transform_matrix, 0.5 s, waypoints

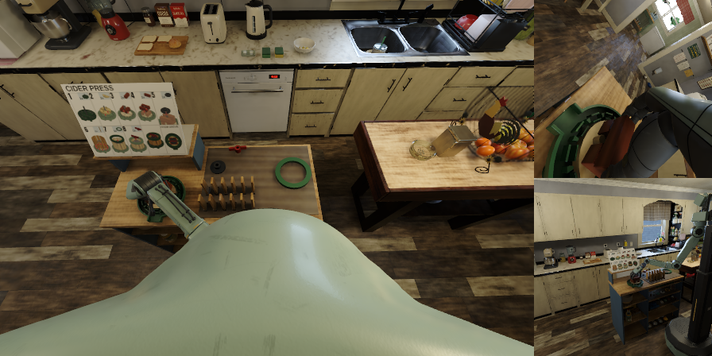R 456 527 935, 33 0 -94, 0 100 0, 94, tips 20 0 149, 27 113 150, 5 114 150, -17 108 145. Base. Camera 97 2 1743, 50 1 -87, 3 -100 0
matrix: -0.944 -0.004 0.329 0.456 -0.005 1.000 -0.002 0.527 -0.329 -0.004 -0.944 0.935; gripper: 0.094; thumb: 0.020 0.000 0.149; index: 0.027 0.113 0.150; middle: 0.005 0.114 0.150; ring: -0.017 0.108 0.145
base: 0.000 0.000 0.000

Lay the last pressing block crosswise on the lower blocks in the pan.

matrix: -0.940 -0.011 0.341 0.456 -0.012 1.000 -0.002 0.527 -0.341 -0.006 -0.940 0.955; gripper: 0.108; thumb: 0.020 -0.008 0.148; index: 0.027 0.121 0.150; middle: 0.005 0.123 0.150; ring: -0.017 0.118 0.145
base: 0.000 0.000 0.001
